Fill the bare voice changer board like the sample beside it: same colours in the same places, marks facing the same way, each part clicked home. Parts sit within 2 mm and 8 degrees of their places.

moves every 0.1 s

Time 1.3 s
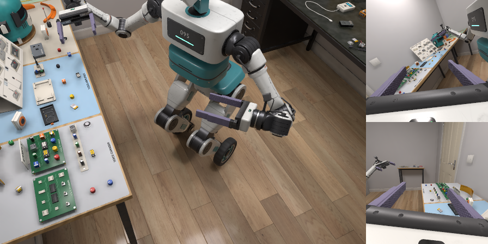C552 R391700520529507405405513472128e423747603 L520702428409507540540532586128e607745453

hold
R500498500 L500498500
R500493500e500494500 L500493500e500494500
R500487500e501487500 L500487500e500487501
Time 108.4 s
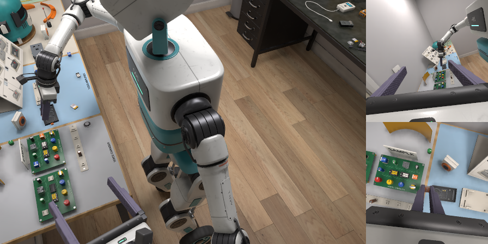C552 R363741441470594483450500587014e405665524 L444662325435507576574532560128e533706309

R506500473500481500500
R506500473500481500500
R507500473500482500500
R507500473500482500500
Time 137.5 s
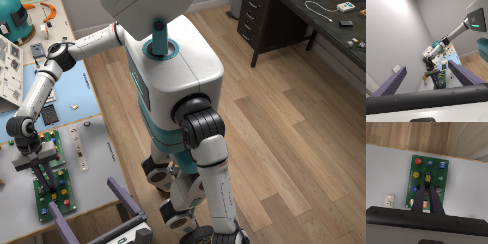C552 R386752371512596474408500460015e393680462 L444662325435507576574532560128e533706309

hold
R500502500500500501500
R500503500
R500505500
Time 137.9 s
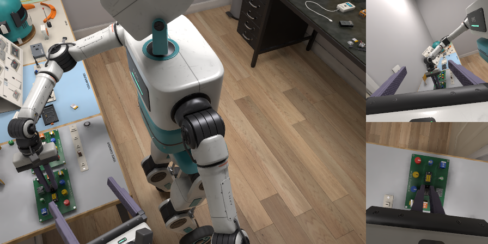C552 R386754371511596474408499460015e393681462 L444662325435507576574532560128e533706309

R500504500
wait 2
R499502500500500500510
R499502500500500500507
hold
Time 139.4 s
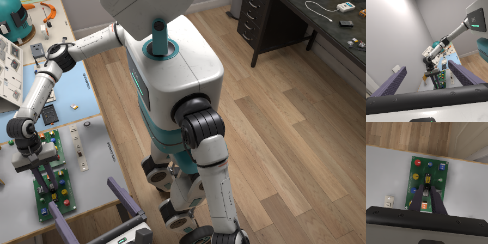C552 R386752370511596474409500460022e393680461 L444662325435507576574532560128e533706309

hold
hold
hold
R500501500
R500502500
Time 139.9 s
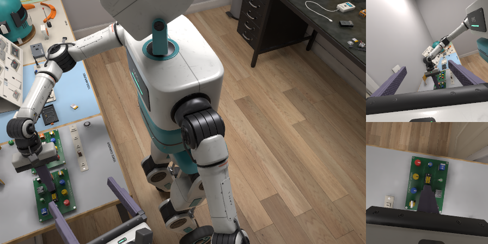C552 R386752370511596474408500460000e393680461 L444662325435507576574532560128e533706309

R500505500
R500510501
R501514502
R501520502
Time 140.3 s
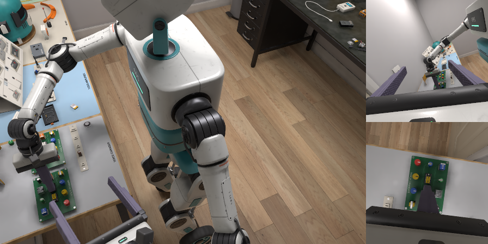C552 R386753370511596473408499460000e394681462 L444662325435507576574532560128e533706309

R502524503
R502524503
R502523503
R501517502
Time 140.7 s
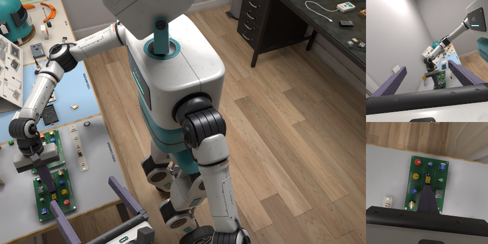C552 R386753370510596472408498460000e394681462 L444662325435507576574532560128e533706309

R501509501
R500502501
R500496500
R500494500
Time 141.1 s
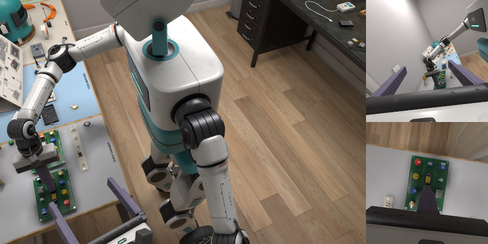C552 R386753370511596474409500460000e393680461 L444663324435507576574532560128e533706308

hold
hold
hold
R500484500
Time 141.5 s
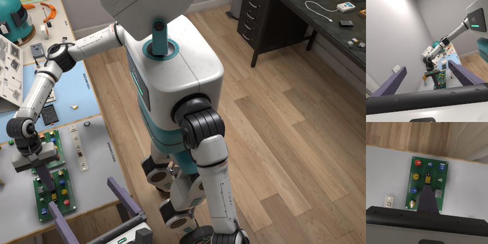C552 R386752370511596474409500460000e393680461 L444662325435507576574532560128e533706308

R500466500499500499500
R502455503
R506453508499500499500
R515460520498500499500
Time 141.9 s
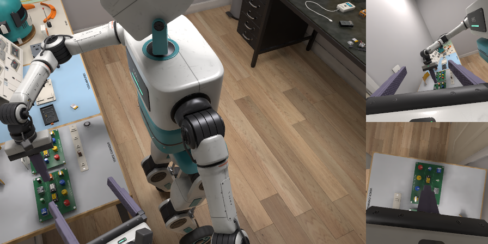C552 R387734372512595472408500460000e391672465 L444662325435507576574532560128e533706309

R523473532498500499540
R526486537498500498540
R526495535499500498540
R522500529500499499540
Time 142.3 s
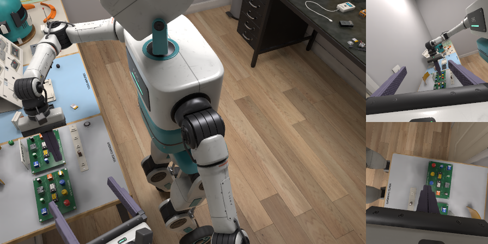C552 R398726387513594469408499460010e390670482 L444662325435507576574532560128e533706309

R516501521500499499540
R509502511
R504502504500500499500
hold
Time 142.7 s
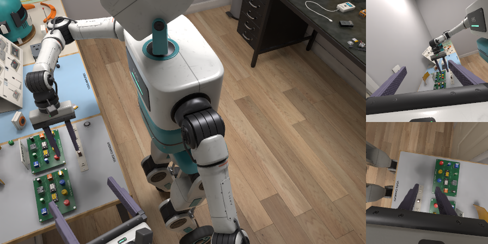C552 R403726392513594469409499460050e391671488 L444662325435507576574532560128e533706309

R500500500
hold
hold
hold
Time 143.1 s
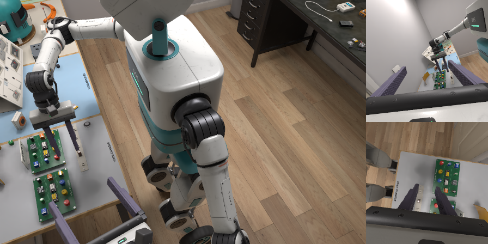C552 R403726392514594469409500460050e391671488 L444662325435507576574532560128e533706309

hold
hold
hold
hold
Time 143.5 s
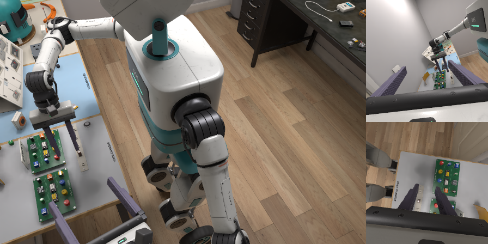C552 R403726392514594469409500460050e391671488 L444662325435507576574532560128e533706309

done
